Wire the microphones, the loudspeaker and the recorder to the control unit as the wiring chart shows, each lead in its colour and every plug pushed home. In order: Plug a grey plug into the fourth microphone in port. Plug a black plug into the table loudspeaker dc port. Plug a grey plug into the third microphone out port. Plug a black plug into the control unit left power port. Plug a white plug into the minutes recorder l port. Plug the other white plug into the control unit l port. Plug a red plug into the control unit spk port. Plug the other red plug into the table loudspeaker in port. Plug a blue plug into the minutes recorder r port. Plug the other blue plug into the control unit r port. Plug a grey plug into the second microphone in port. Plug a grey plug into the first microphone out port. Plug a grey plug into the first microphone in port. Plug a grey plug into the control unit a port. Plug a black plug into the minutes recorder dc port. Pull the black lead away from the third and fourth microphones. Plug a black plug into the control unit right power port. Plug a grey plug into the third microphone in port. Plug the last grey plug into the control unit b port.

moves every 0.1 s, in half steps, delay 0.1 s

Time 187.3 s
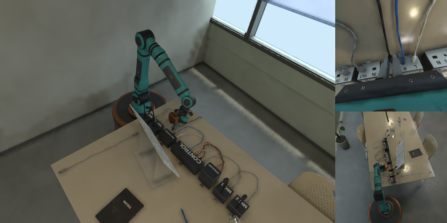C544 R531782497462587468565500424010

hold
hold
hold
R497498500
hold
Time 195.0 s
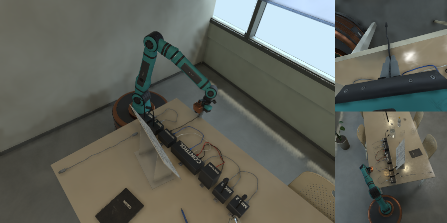C544 R582782534476595480562500422002

R433438459497502503500
R424448454496502505500
R416454458496504505500
R414450463496506505500
R413446472496508505500
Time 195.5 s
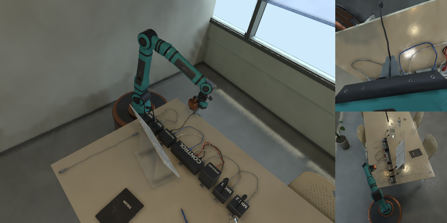C544 R565768524473594480561500420002

R413442479498508503500
R413444483498510503500
R412444486498512503500
R407458493498514503500
R404476503498514503500
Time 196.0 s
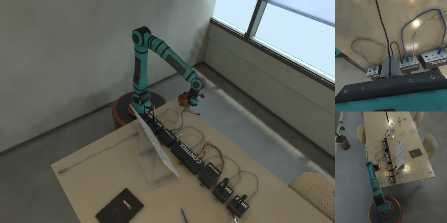C544 R547756520470593480555500416002

R411510521498516503500
R425538534499516502500
R442564545499516502500
R456576549500514500500
R461580550500514500500
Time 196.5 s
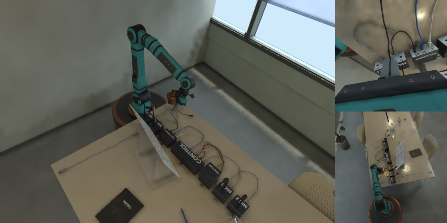C544 R529763526466593483544500410002

R464582552500512500500
R466580551500512500500
R466576549500512500500
R471564540500512500500
R476550534502508501500
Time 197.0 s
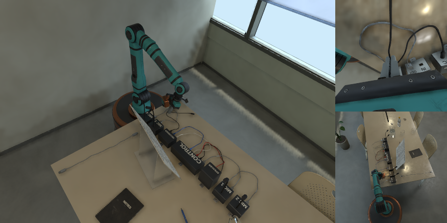C544 R521783538465593487534499406002

R486528521
R494510511501502498500
hold
hold
R498498499
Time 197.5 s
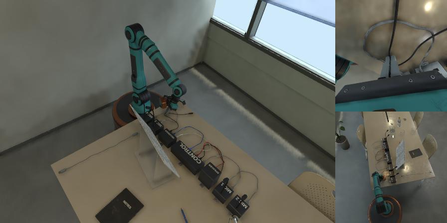C544 R519787540465593488532500405002

R498498499500500500522
hold
R499498502
hold
hold
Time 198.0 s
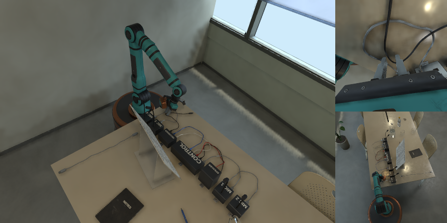C544 R519787540465593488532500405024

hold
R522472510
R544446515500498500500
R559430518499484502500
R556436515499466502500
R546456508499450502500
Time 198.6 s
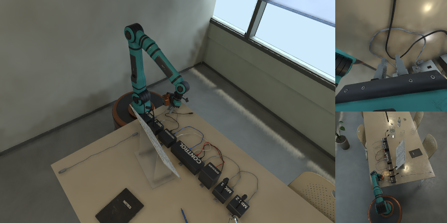C544 R527778542465593486537500407024

R532474501499442502500
R524484497499438502500
R522486496497436501500
R523486498497434500500
R524488499496434501500
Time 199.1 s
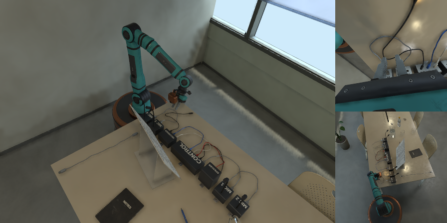C544 R535773542475592469579500439024

R524486499496436501500
R523486500497436499500
R524486499497436499500
R523486500497436499500
R525488500496436499500
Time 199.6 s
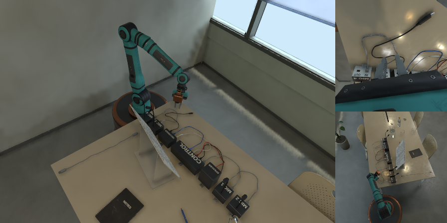C544 R540770542492591459598500481024

R524488501496436499500
R524490501496436498500
R526492502498436498500
R526496503496436499500
R524500503496436499500
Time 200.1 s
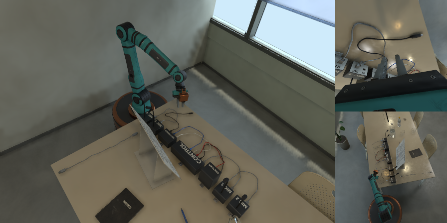C544 R546769541514590459595500532024

R523504503497436497500
R523506503499436497500
R525506502498436496500
R526506503497436497500
R524506504497436497500
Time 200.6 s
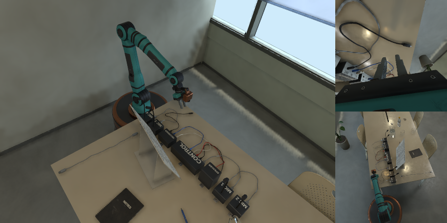C544 R553770542536589471563500578024

R522506505497434497500
R523506506500434496500
R523508506500434496500
R521508505499436498500
R520506505499438498500
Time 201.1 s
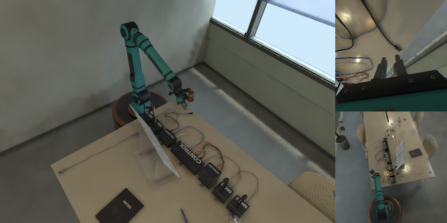C544 R558772543547588490521500598024

R519504505500442498500
R516504505500448496500
R512504504500460498500
R508502503502470498500
hold
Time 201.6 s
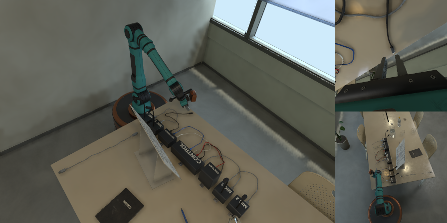C544 R562774543549587509480501598024

R502500502500492500500
R499498504
hold
hold
R511520505500504500500
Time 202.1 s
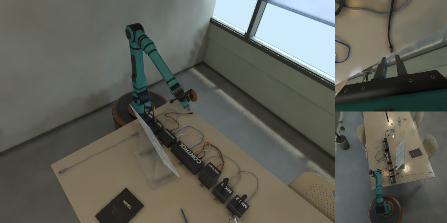C544 R562774544548587512475500597024

R524542510500508500500
R531560514500510500500
R528556513500510500500
R516546510500508498500
R507536506
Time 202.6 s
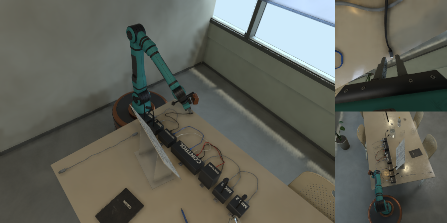C544 R568784546549587510481500598024

R502520502
hold
hold
R498498502
hold
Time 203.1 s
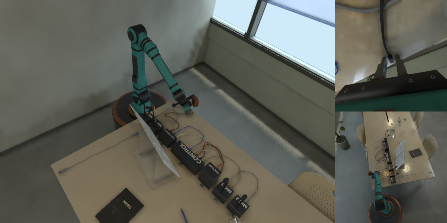C544 R568788546549586509482500598024

R498498502500500500476
hold
hold
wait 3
R500462500500502500500
R503428494500506500500
